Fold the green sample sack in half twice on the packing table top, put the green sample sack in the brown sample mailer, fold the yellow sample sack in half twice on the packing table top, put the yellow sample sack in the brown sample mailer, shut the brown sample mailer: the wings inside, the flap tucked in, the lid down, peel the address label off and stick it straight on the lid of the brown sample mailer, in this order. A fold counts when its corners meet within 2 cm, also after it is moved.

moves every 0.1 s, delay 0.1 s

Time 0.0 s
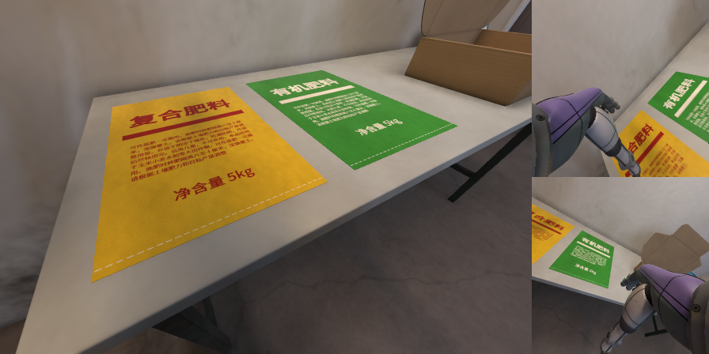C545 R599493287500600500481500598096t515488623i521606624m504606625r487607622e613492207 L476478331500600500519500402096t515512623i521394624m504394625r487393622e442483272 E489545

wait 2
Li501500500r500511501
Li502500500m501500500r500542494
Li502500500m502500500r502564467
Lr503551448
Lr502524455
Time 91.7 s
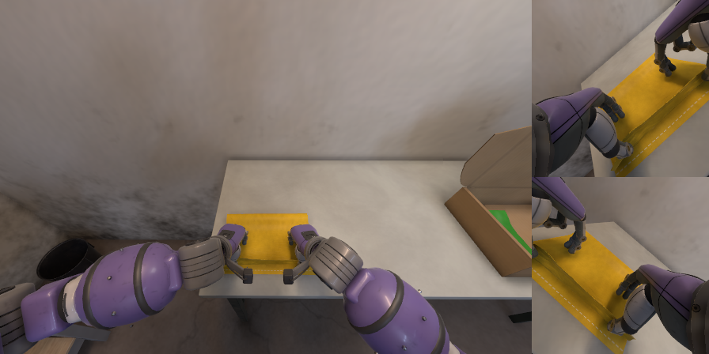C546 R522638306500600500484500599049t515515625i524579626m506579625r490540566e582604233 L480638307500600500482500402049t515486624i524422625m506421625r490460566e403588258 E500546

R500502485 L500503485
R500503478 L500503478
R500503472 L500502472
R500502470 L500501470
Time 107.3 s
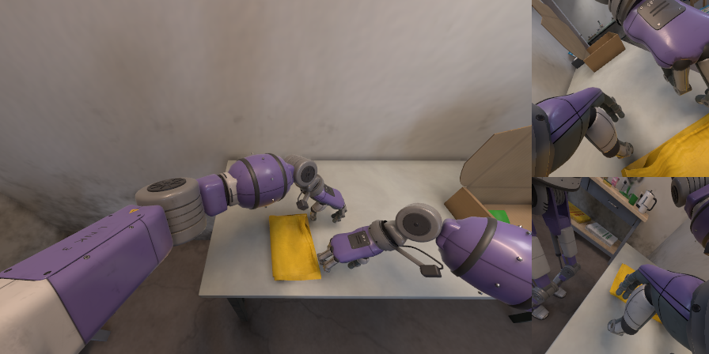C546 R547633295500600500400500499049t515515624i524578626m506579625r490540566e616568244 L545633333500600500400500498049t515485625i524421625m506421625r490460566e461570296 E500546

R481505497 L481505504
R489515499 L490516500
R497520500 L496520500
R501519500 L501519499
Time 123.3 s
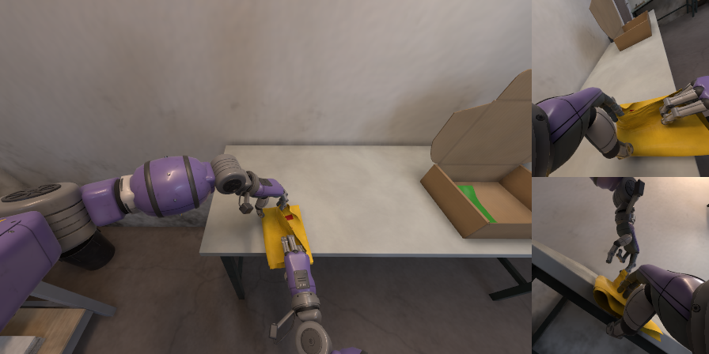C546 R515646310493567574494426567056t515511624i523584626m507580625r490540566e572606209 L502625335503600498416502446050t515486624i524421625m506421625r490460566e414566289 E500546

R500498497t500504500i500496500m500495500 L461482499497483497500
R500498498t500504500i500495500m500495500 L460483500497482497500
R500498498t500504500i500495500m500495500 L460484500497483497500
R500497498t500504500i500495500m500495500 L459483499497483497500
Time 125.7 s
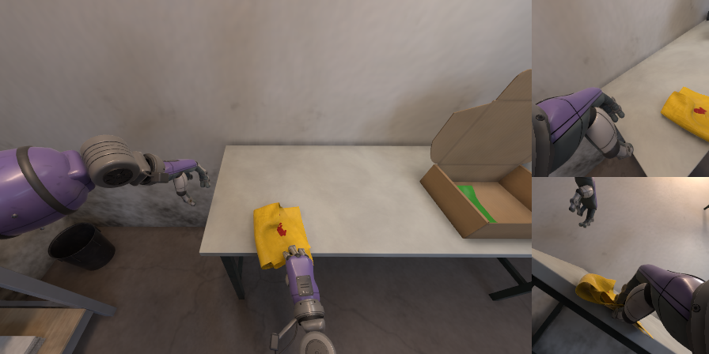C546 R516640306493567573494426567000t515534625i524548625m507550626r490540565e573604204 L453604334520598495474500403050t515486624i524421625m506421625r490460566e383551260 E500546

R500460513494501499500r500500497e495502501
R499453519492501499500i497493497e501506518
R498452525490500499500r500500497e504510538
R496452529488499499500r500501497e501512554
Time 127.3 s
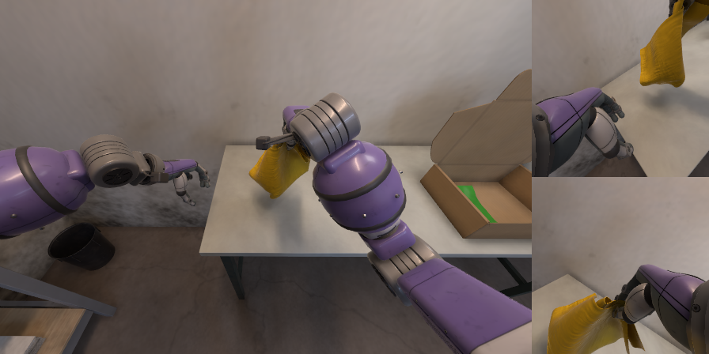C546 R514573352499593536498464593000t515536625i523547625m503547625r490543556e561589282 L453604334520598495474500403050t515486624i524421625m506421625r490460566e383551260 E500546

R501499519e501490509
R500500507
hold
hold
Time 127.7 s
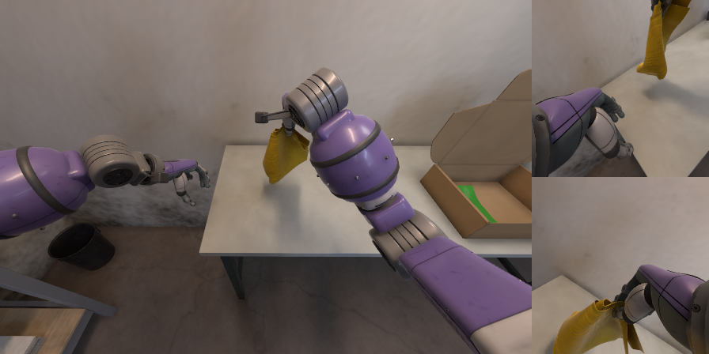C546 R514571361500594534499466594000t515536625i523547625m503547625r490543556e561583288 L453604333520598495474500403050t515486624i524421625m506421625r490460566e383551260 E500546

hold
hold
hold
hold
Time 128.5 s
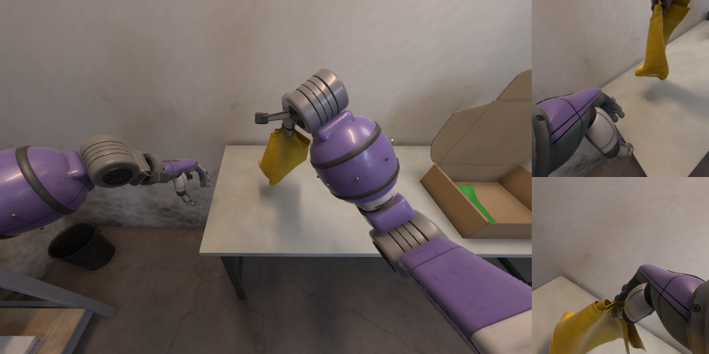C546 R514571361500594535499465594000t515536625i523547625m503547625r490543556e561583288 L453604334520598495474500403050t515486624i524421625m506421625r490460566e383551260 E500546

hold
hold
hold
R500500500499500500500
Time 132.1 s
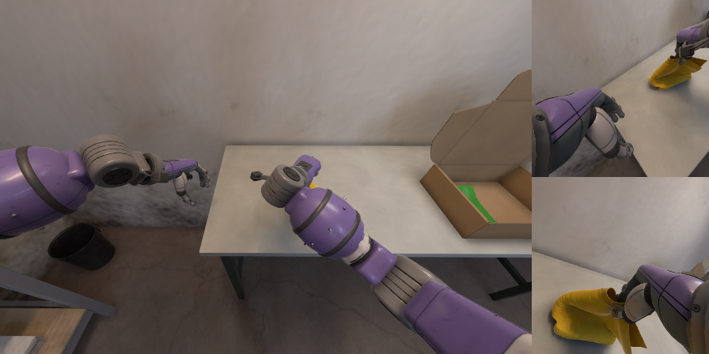C546 R529612353522591535550459576000t515536625i523548625m506548625r490543556e564598271 L453604334520598495474500403050t515486624i524421625m506421625r490460566e383551260 E500546

R501523474503484498500
R501523475504484498500
R501523474504484499500
R501523474504484499500
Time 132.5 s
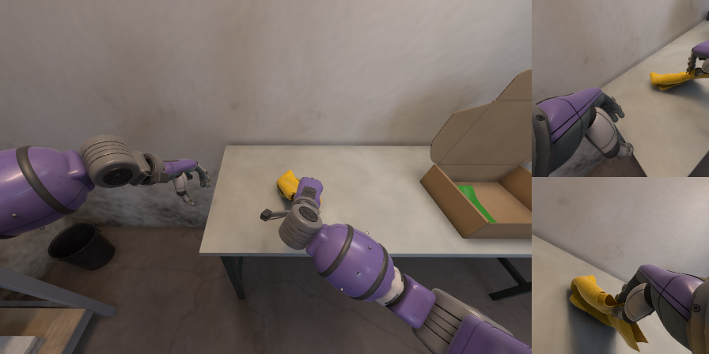C546 R529622342516588544529453583000t515536625i523548625m506548625r490543556e577600257 L453604334520598495474500403050t515486624i524421625m506421625r490460566e383551260 E500546

R501522474504484499500e532490476
R501521474504485500500
R501520474503486500500
R501518475503489500500
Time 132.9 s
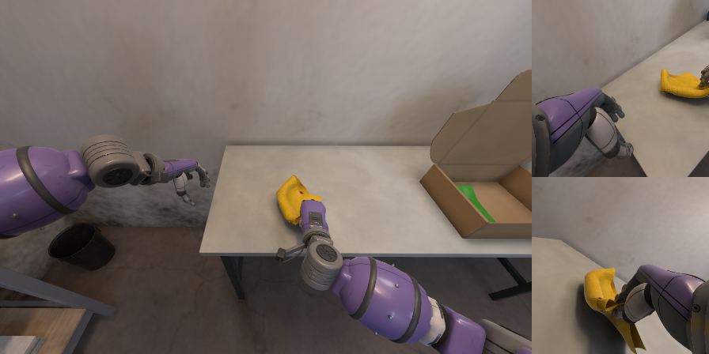C546 R529631332505585552509448585000t515536625i523548625m506548625r490543556e590597247 L453604334520598495474500403050t515486624i524421625m506421625r490460566e383551260 E500546

R501513478503494500500
R501509484502497500500
R500505490501499500500
R500503495
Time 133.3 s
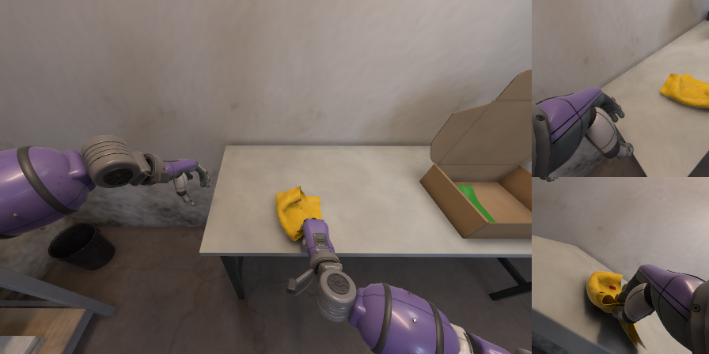C546 R530637322500583556499444583000t515536625i523548625m506548625r490543556e595595239 L453604334520598495474500403050t515486624i524421625m506421625r490460566e383551261 E500546

hold
hold
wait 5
Rt502518494i499493497m500494496r500500501 Lt500495500i500505500m500505500
R500499500t501507497i501503500m500504499r500499504
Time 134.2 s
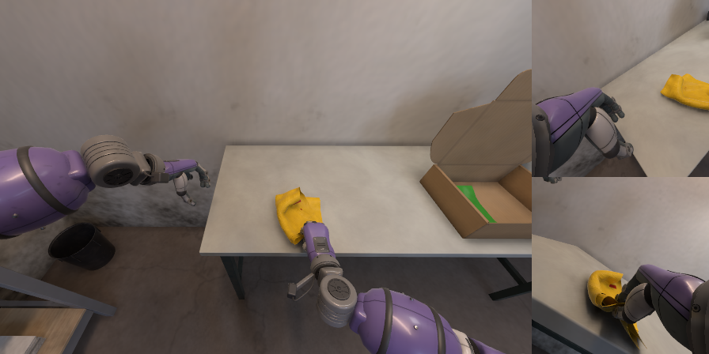C546 R530638321500583556499444583000t515536625i523548625m506548625r490543556e595596238 L453604334520598495474500403050t515486624i524421625m506421625r490460566e383551260 E500546

Rt500494499i501513501m500514500r500497507 Lt500495500i500505500m500505500
Rt499489500i500517501m499514500r500499506 Lt500496500i500504500m500504500
Rt499487501i500518501m500516501r500499506 Lt500501500i500501500m500501500
Rt500493500i499509499m500509500r500500504 Lt500496499i500502499m500503499r500500499
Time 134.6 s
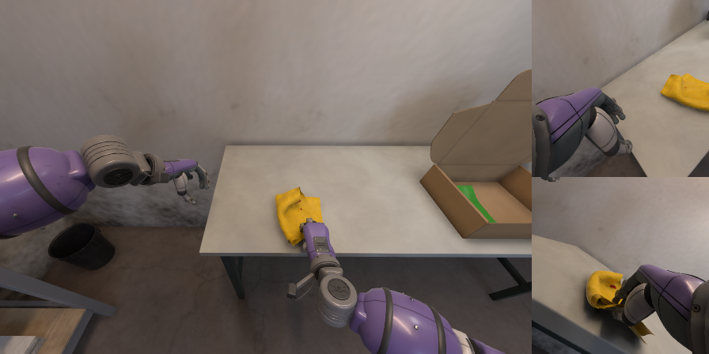C546 R530638321500583556499444583011t515533624i524559626m506559625r490541562e595595238 L453604334520598495474500403038t515480624i524427625m506426625r490460566e383551260 E500546

Rt500498500i499503499m500504500 Lt500499500i500501500m500501500r500500501
Lt500497500i500502500m500502500r499500500
Lt500492499i500504500m500504499r500500498
Lt500500501i500500501m501500500r500499500
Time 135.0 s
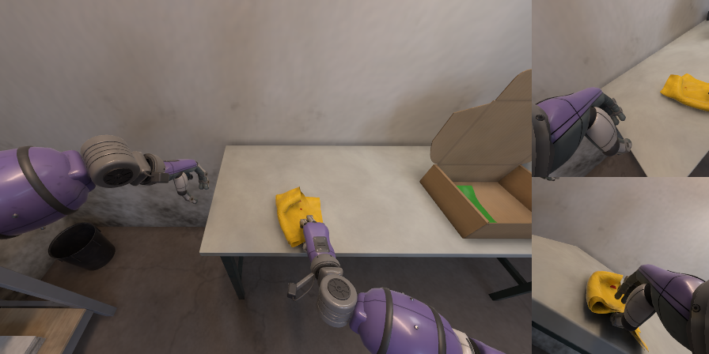C546 R530638321500583556499444583027t515526624i523568625m506568625r490540566e595595238 L453604334520598495474500403035t515478624i524429625m506429625r490460566e383551260 E500546

Li500499500m500499500r500500501
R500499499 Lm500498501
R500498498 Lt500501500
R500498498
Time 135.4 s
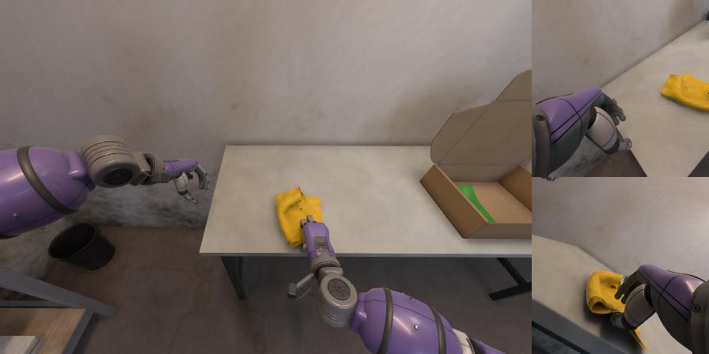C546 R530638321500583556499444583026t515526624i523568625m506568625r490541566e595595238 L453604334520598495474500403034t515478625i524429625m506429625r490460566e383551260 E500546

R500498497
R501498494
R501497491 L501500500500500501500
R500495488500499500500e507496497 L503501500501500502500
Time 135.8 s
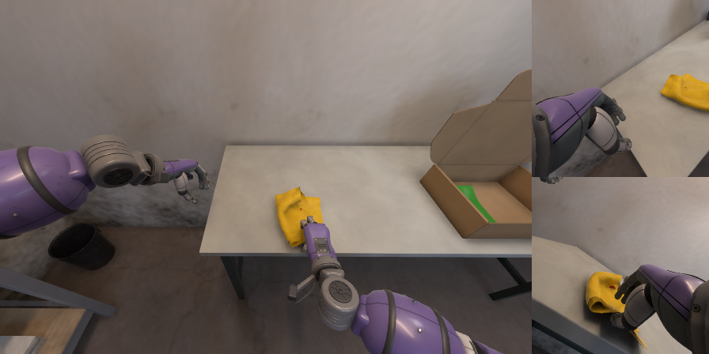C546 R530637319500583556499444583026t515526624i523568625m506568625r490541566e596595237 L453604334520598495474500403034t515478624i524429625m506429625r490460566e383551260 E500546

R501493484499497500500 L509503500502502506500
R503491480498496500500 L515505499503505510500
R506490481498493500500 L521504500504506512500
R510489487497490500500 L524506500503506511500
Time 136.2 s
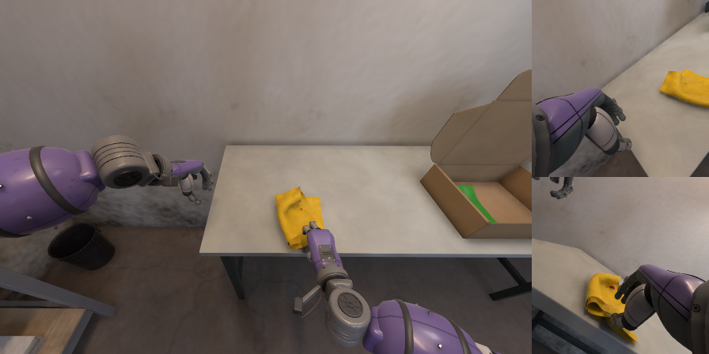C546 R530634313498584555497445584026t515526624i523568625m506567625r490541566e600592235 L457605334512599497471501404034t515478624i524429625m506429625r490460566e385553264 E500546

R515489496497487499500 L527507501502507508500
R519489506497484499500 L528507502501507504500
R522489512497483499500 L529507502501507501500
R524488513496482498500 L530507502500507500500e517506517
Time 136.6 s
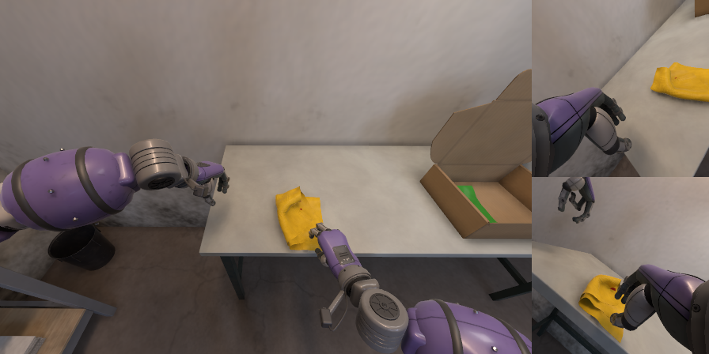C546 R536629310489586550480449584026t515526624i523568625m506567625r490541566e612579235 L467608334500600500462500408034t515478624i524429625m506429625r490460566e392558273 E500546

R524488513496482498500 L530507502500507500500
R523488514497482499500 L529506503500507500500
R524489514497482499500 L529507502500507500500
R523489513496482499500 L529507502500506500500
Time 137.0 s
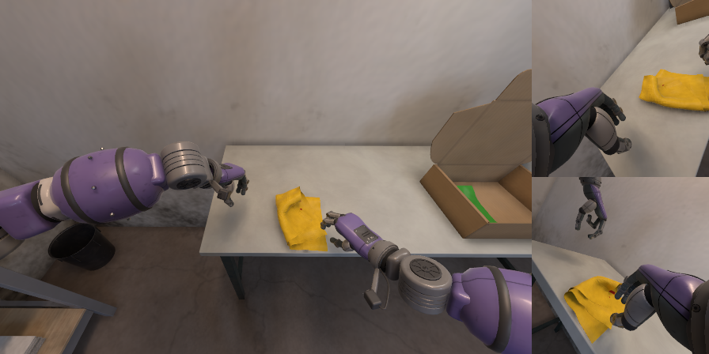C546 R545624316480589542458454578026t515526624i523568625m506567625r490541566e621561238 L479611335500600500452500412034t515478624i524429625m506429625r490460566e400561280 E500546

R521490514496482498500 L528507502500506500500
R516492515497483499500 L526507501500506499500
R512494517498484499500 L525506501500505499500
R507499521499483498500e495498524 L527508501501505500500e520504511
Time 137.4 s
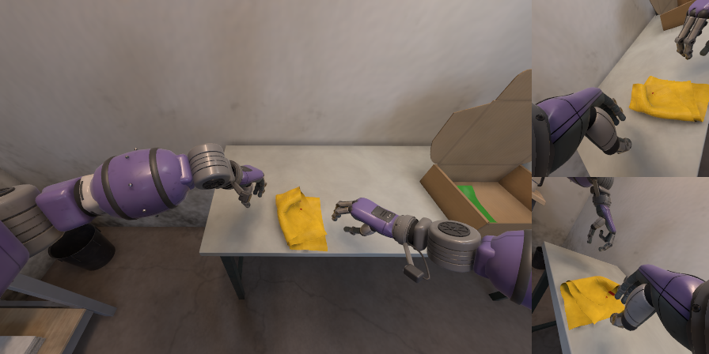C546 R554621321472591531438459567026t515526624i523568625m506567625r490541566e623550242 L491614336500600500445500417034t515478624i524429625m506429625r490460566e408564286 E500546

R503504526499482498500 L529509501501505500500
R499509527498482497500 L529510501500504500500
R497507530499482497500 L529511500500504500500
R496508530499482497500 L529511500500504500500
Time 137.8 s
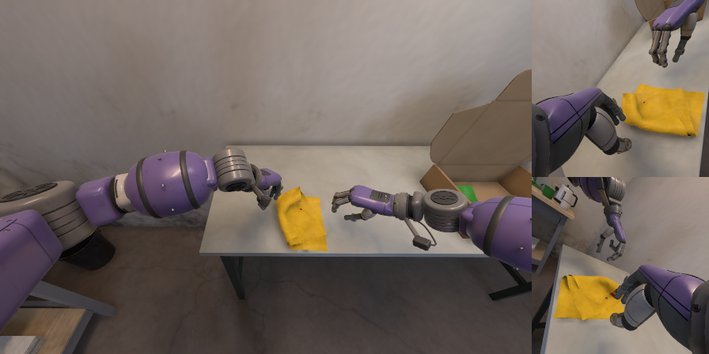C546 R555622331468592521422462549026t515526624i523568625m506567625r490541566e620552253 L503617337500600500439500421034t515478624i524429625m506429625r490460566e418567290 E500546

R496508530499482498500 L529511500500504500500
R497508530499482498500 L529510500500504499500
R497508529499483497500 L529510500500504499500
R497508529499483497500 L528510500500504500500e525503506
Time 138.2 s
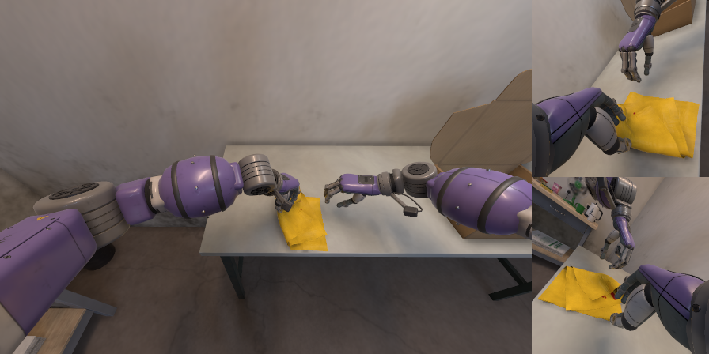C546 R554626343467594511410465527026t515526624i523568625m506567625r490541566e609558270 L516622337500600500434500425034t515478624i524429625m506429625r490460566e428570293 E500546

R497508527499484497500 L527509500501504500500e524502506
R499507522499487497500 L520507500501503500500
R499504514499492498500 L513504500
L506502500500501500500
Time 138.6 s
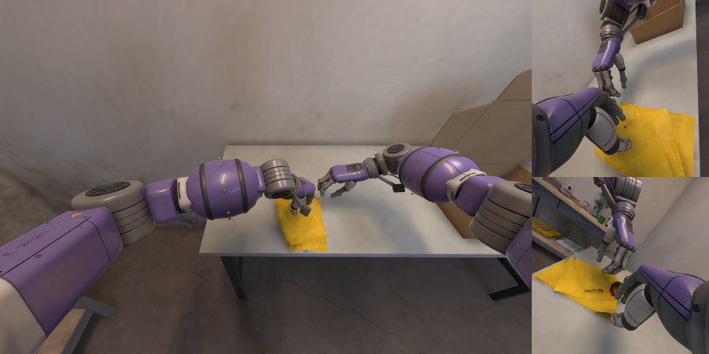C546 R552628354468595502405468506026t515526624i523568625m506567625r490541566e589562288 L527626336500600500430500428034t515478624i524429625m506429625r490460566e438571295 E500546

R501500501500499499500
hold
L500500500
R500501500
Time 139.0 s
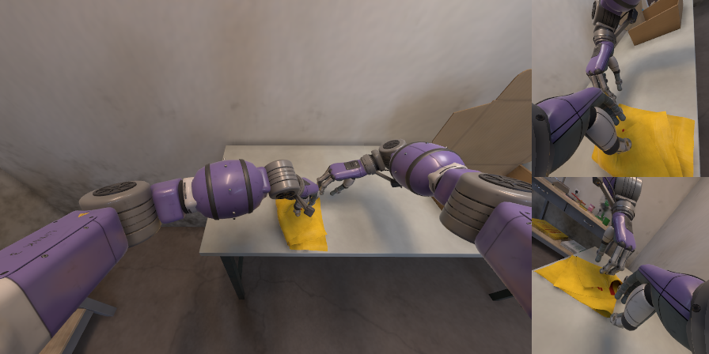C546 R552629355469595501405469502026t515526624i523568625m506567625r490541566e583563292 L528626336500600500430500429034t515478624i524429625m506429625r490460566e440571295 E500546

hold
R500501500
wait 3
R500501500500501500500t500504500i500497500m500497500 L503501499501500499500
R499502500t500506500i500496500m500495500 L506501498501500498500
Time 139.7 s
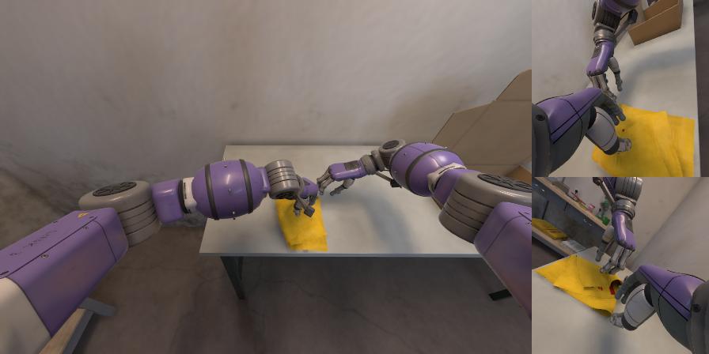C546 R552629355469595501405469503026t515526624i523568625m506567625r490541566e583563292 L528626336500600500430500429034t515478624i524429625m506429625r490460566e440571295 E500546

R497503500500502500500i500496500m500495500 L510502495502501497500
R495504500500502499500t500504500i500496500m500495500 L513503494504501496500
R495505500500502499500t500504500i500496500m500495500 L515504493504501496500
R495505501500503499500t500504500i500496500m500495500 L516503494504501496500
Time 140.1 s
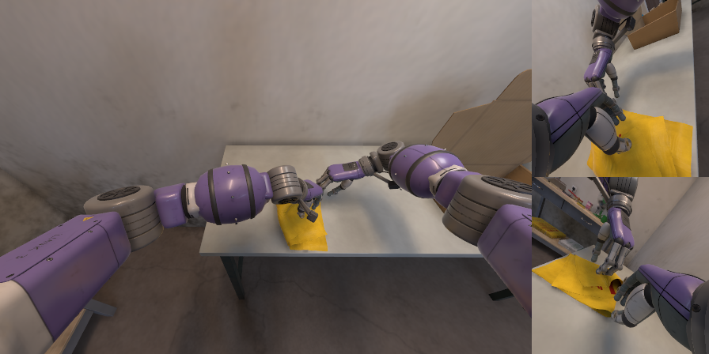C546 R551630355470595501405470505016t515532624i523563625m506562625r490541566e584563291 L532627335504600504429505430034t515478624i524429625m506429625r490460566e441574294 E500546

R495504501500503499500t500504500i500495500m500495500 L516503494504501496500
R495504500500503499500t500504500i500495500m500495500 L515504494504501496500
R494505500500503499500t500504500i500495500m500495500 L515504493504501496500
R495505500500503499500t500504500i500495500m500495500 L515504494504501496500
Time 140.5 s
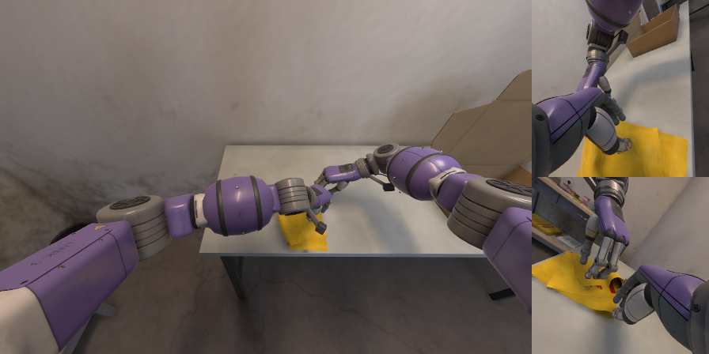C546 R549632355471596502405471509005t515537624i523558625m506556626r490541566e586564290 L539629333510599509429513431034t515478624i524429625m506429625r490460566e444578292 E500546

R496506500500503499500t500504500i500495500 L513505494504501496500
R496508500500504499500m500499500 L511507495504501496500
R496511500500505498500t500505499i500497499m500497499 L508509495503501497500
R498512500500505498500t501509497i499496498m500495498r500500497 L505510495502501497500e502506495
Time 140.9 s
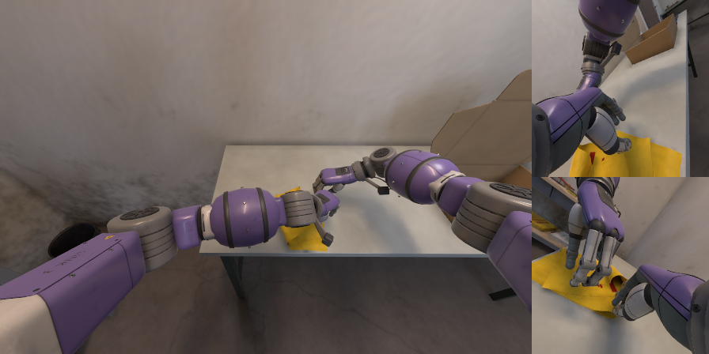C546 R547635356473596504405473513000t515541625i524552626m506551626r490541566e587565288 L545631330515598515429521433034t515478624i524429625m506429625r490460566e447582289 E500546

R498511500500505498500t501512496i499495498m500493497 L503511496502501498500
R498510500500504499500t501511496r500500497 L502512497
R499508500500503499500r500500497 L502513498501500499500
R500504500i498495498 L501511499
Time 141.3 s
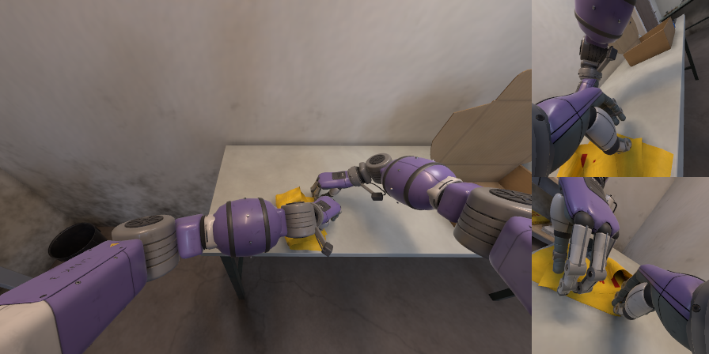C546 R546640356476597505405475520000t516543624i524551625m507550625r490541563e588566287 L547635329518597517428525435034t515478624i524429625m506429625r490460566e448585287 E500546

R500502500r500500497 L500508499500501499500
R500502500r500501497 L500505497500502500500
L500503494500503500500
Rr500501497 L500501491500504500500
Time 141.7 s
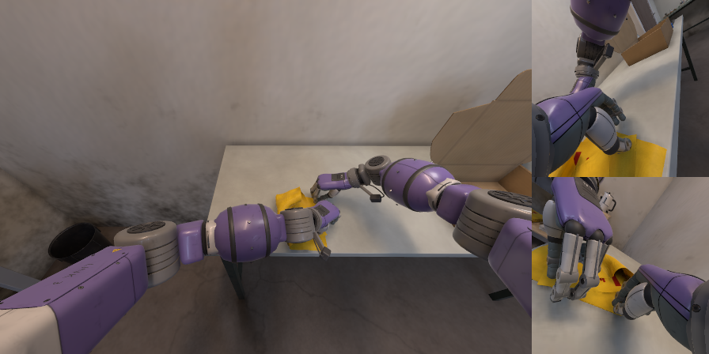C546 R546641356476597506405476522000t516544624i523552625m507549625r490541559e588567287 L547639328519597517428526436033t515477624i524429625m506429625r490460566e448587285 E500546

Rr500501498 L500501489500505500500
Rr500501498 L500501490500505500500
Rr500501499 L501501490500505500500t501502500
L501501490500505500500
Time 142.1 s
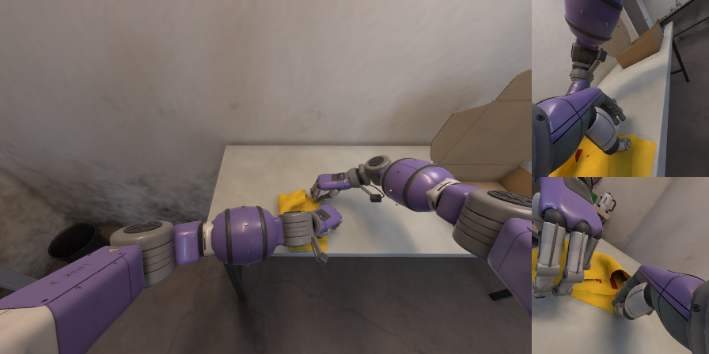C546 R546641356476597506405476522000t516544624i523552625m507549625r490542556e588567287 L547639324520597516424526441032t514476624i524429625m506429625r490460566e446587285 E500546

Ri499494498 L501500492499504500500t501503500
L500500495499503500500t501503501
L500500498t501503501
Lt501503501
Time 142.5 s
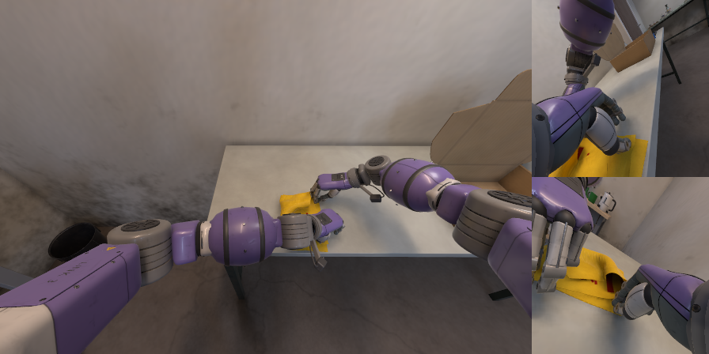C546 R546641356476597506405476522000t516544624i524551625m507549625r490543556e588567287 L548639320521597514420526445033t515477624i524429625m506429625r490460566e445586286 E500546

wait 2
L500501499
L500501496
L499501493500501500500
L499501491
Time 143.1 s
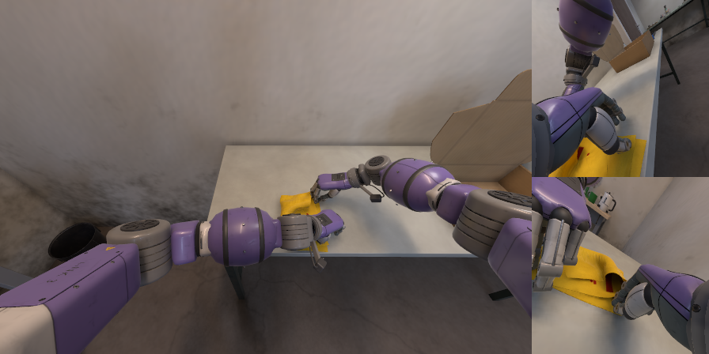C546 R546641356476597506405476522000t516544624i524551625m507549625r490543556e588567287 L548639320521597514420526446034t515477625i524429625m506429625r490460566e445586286 E500546

L500501490500502500500
L500501490
L500501492500501500500
L500501494500501500500
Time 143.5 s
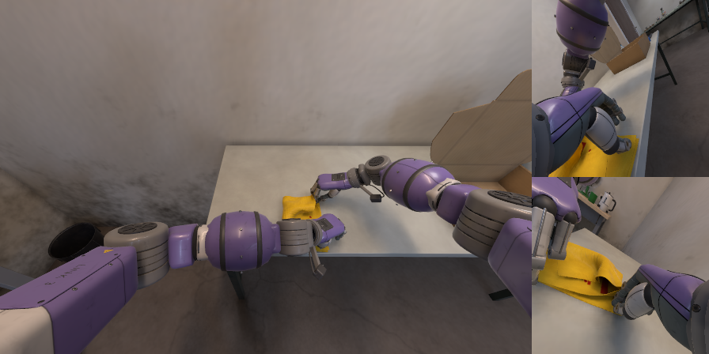C546 R546641356476597506405476522000t516544624i524551625m507549625r490543556e588567287 L547639316521597514419526448034t515478625i524429625m506429625r490460566e444587285 E500546

Lt502503500
hold
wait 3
R501500500
R503498499500500501500
